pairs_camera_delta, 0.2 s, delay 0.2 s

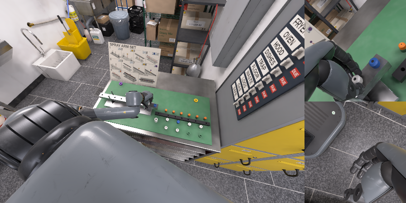R 272 725 625, -40 90 16, 31 -3 95, 32, tips 17 23 124, 26 71 125, 6 71 124, -15 71 121. L -27 12 758, 0 51 86, -49 75 -44, 12, tips 16 -32 123, 25 -61 125, 6 -59 124, -14 -43 56. Base. Head 31 57. Camera 1619, 0 -54 -84

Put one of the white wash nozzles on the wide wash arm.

R: position x=+0 y=-1 z=+0 rotation rx=-0.1 ry=+0.0 rz=+0.0 grip=-1 thumb thumb_x=+0 thumb_y=+0 thumb_z=+0 index index_x=+0 index_y=+0 index_z=-1 middle middle_x=+0 middle_y=-1 middle_z=+0 ring ring_x=+0 ring_y=+0 ring_z=+0 | L: position x=-1 y=-6 z=-7 rotation rx=-0.3 ry=-0.1 rz=+0.0 grip=+6 thumb thumb_x=+0 thumb_y=+2 thumb_z=+0 index index_x=+0 index_y=-3 index_z=+0 middle middle_x=+0 middle_y=-3 middle_z=+0 ring ring_x=+0 ring_y=+1 ring_z=+1 | base forward=+0 left=+0 turn_left=+0.0
